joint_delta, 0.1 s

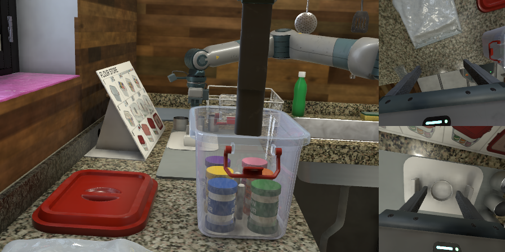R joints 99 51 -108 87 -84 79 -152, 658 -393 38, 0 0 -100, 10 -99 0, 86. L joints 148 72 -125 95 -72 109 -159, 481 555 310, 0 0 -100, 0 -100 0, 128. Torso joints 630. Base. Camera 485 1005 392, 13 -96 -23, -99 -14 4

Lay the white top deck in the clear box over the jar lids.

R489500499500493489501500 B500500500
